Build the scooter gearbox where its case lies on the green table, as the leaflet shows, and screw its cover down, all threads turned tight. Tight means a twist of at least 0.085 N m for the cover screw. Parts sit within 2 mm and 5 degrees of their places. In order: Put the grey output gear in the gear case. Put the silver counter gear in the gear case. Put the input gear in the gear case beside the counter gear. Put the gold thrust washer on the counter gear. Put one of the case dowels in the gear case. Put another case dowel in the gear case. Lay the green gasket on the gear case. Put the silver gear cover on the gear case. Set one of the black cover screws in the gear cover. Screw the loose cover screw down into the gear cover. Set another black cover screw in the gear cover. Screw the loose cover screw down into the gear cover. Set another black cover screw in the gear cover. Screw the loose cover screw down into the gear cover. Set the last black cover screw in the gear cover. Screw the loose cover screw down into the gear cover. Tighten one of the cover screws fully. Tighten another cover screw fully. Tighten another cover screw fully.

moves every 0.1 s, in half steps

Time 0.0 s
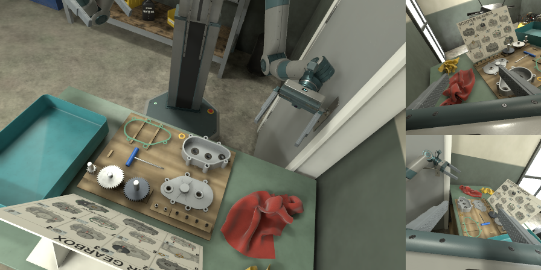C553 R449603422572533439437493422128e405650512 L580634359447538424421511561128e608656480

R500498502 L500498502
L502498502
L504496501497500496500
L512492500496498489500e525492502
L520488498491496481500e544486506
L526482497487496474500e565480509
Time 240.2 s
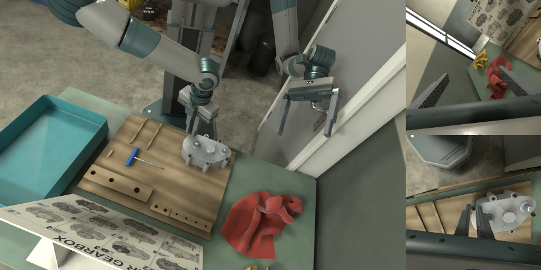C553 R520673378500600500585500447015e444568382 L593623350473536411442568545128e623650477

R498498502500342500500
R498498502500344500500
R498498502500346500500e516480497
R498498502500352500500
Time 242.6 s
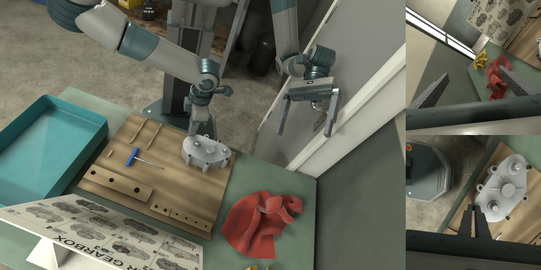C553 R521673378500600500505500400008e442573383 L593623350473536411442568545128e623650477

hold
hold
hold
hold
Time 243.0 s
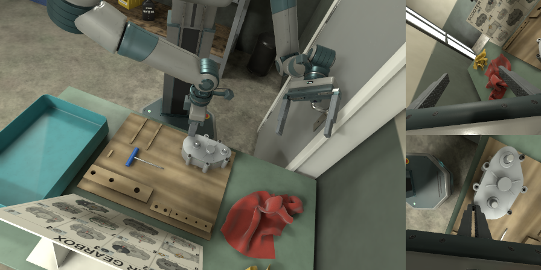C553 R520673378500600500494500400008e442573383 L593623350473536411442568545128e623650477

R496498503500544500504
R496498503500590500500e496512503
R496498503500628500500
R496498503500640500500
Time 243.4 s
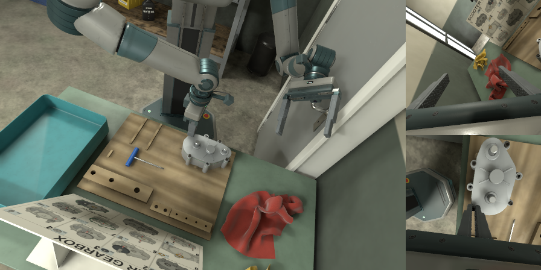C553 R520673378500600500459500409008e441575383 L593623350473536411442568545128e623650477

R496498503500644500500
R496498503500646500500
R496498503500648500500e495524505
R498498502500648500500
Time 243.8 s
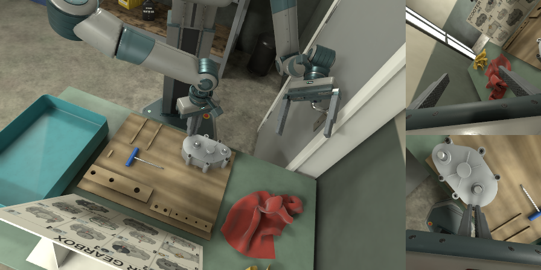C553 R520673378500600500410500456008e439579384 L593623350473536411442568545128e623650477

R498498502500648500500
R498498502500646500500
R498498502500646500500
R498498502500648500500
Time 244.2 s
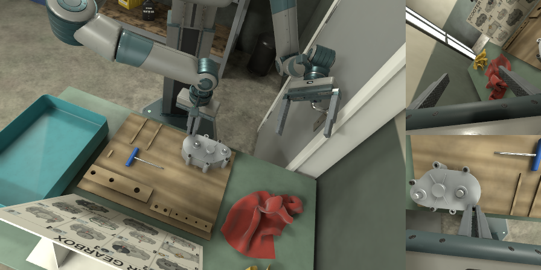C553 R520673378500600500406500534008e438584386 L593623350473536411442568545128e623650477

R498498502500648500500e496534511
R498498502500640500500
R498498502500604500500
R498498502500560500504
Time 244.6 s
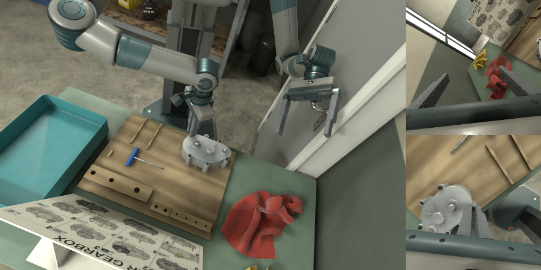C553 R520673378500600500464500593009e437589387 L593623350473536411442568545128e623650477

hold
hold
hold
hold
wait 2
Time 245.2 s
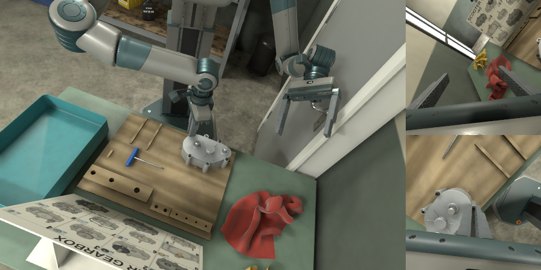C553 R520673378500600500474500597009e437590388 L593623351473536411442568545128e623650477

R498498502500500498510
R498498502500500498508
hold
R498498502500500500500
R498492502
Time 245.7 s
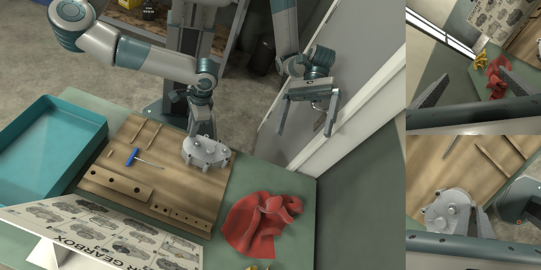C553 R520673378501600500474500597017e437590388 L593623350473536411442568545128e623650477

R498478502
R502466500500492500500
R506458497500480500500
R514464489498454498500
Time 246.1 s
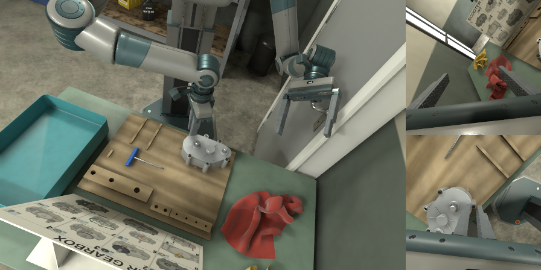C553 R521669378500600500471500596017e437588387 L593623350473536411442568545128e623650477

R523476484497422496500
R532488476495396497500e530466486
R538496473495380497500
R539496471495376497500
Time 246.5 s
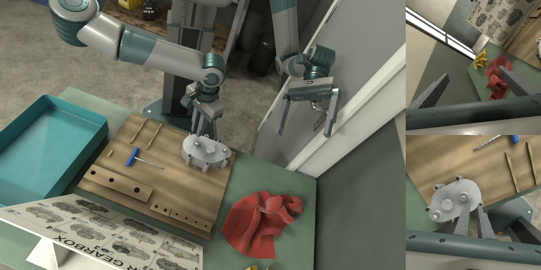C553 R525667375502600499436502577017e441583385 L593623351474536411442568545128e623650477

R540498472495374497500
R539496471495374495500
R540498472495372495500
R540498472495372495500
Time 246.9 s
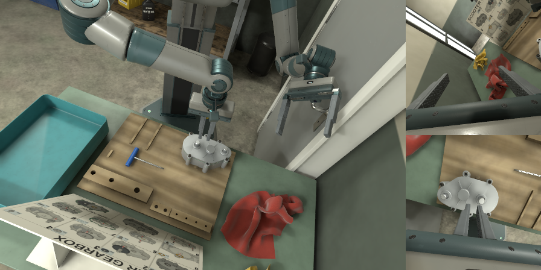C553 R532667370505600499401505510017e447580384 L593623350474536411442568545128e623650477

R540498472497372494500
R540496472499372494500
R538496473501372494500
R538496475501372496500
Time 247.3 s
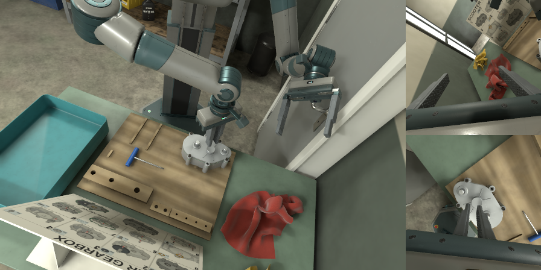C553 R539666365507600503418507443017e454578383 L593623350474536411442568545128e623650477

R536498475503372495500
R538498477503372495500
R536498475505372495500
R536498475503372495500
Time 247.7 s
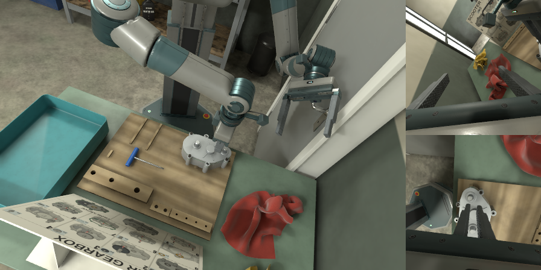C553 R545666361505599510474510404017e464579384 L593623350474536411442568545128e623650477

R534498476503374495500
R532500476503378495500
R530502476503390495500
R523512482502412498500
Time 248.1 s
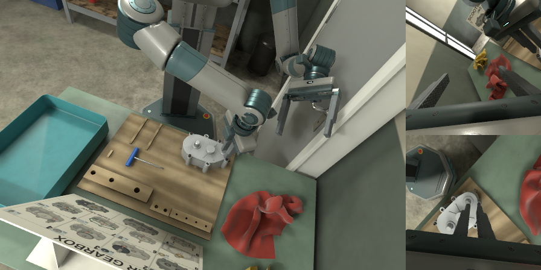C553 R550667357499599514540513409017e477579386 L593623350474536411442568545128e623650477

R514528489502442498500
R506536497
R500532500
R498520500
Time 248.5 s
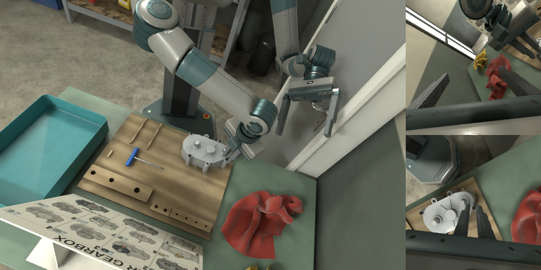C553 R552672355496599514561514422017e485582389 L593623350473536411442568545128e623650477

hold
R498502502
hold
hold
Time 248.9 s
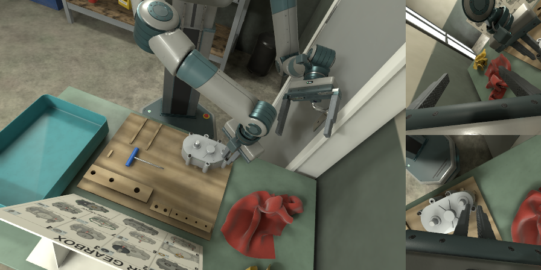C553 R553673355496599514561513422017e485583389 L593623351473536411442568545128e623650477

R496498503498500500483
hold
hold
hold
